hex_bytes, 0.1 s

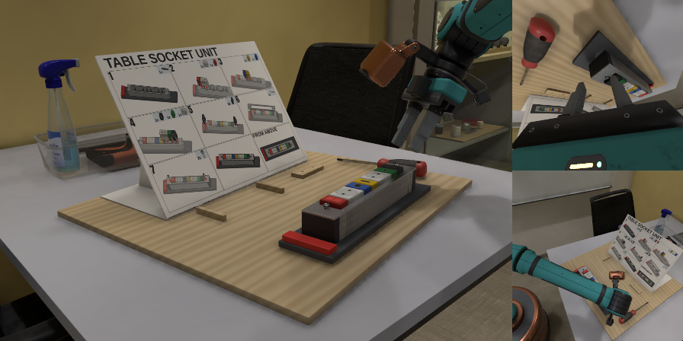R 269 230 866, -48 86 -19, 27 -6 -96, 45. Camera 335, -1 30 95, 100 3 0

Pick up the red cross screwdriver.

8457A47DF8A882D92B8F8
